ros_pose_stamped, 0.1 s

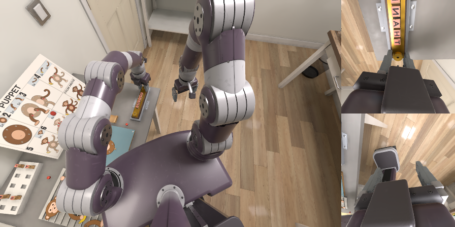R 332 -248 124, 0 0 -100, 0 -100 0, 94. L 512 -77 52, -1 0 -100, 75 67 0, 34. Base. Camera -2 -26 758, 38 -17 -91, -40 -92 0
right_pose: {position: {x: 0.3322, y: -0.2476, z: 0.1243}, orientation: {x: -1.000, y: 0.000, z: 0.001, w: 0.000}}
right_gripper: {position: 0.0940}
left_pose: {position: {x: 0.5121, y: -0.0772, z: 0.0519}, orientation: {x: -0.409, y: -0.913, z: 0.001, w: 0.002}}
left_gripper: {position: 0.0335}
base: {forward: 0.0000, left: 0.0000, turn_left: 0.000}

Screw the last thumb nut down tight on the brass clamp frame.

right_pose: {position: {x: 0.3321, y: -0.2475, z: 0.1243}, orientation: {x: -1.000, y: 0.000, z: 0.000, w: -0.001}}
left_pose: {position: {x: 0.5114, y: -0.0770, z: 0.0519}, orientation: {x: -0.404, y: -0.915, z: 0.001, w: 0.003}}
base: {forward: -0.0002, left: 0.0000, turn_left: 0.000}
